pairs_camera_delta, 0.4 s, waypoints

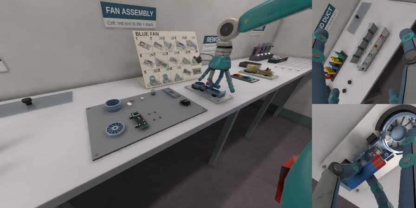R 268 -89 531, 0 85 52, 85 -27 45, 12, tips 0 -13 123, 81 0 120, 0 13 123, -85 0 118. L -411 -16 -207, -14 13 98, 98 -11 15, 126, tips 0 73 123, 73 0 123, 0 -73 123, -73 0 123. Base. Head -38 32. Camera 247, 0 -85 -52

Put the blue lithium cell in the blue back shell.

R: position x=+0 y=+5 z=+3 rotation rx=+0.3 ry=+0.1 rz=-0.1 grip=-12 thumb thumb_x=+0 thumb_y=+12 thumb_z=-6 index index_x=+4 index_y=+0 index_z=-3 middle middle_x=+0 middle_y=-15 middle_z=-9 ring ring_x=-1 ring_y=+0 ring_z=+0 | L: position x=+0 y=+0 z=+0 | base forward=+0 left=+0 turn_left=+0.0
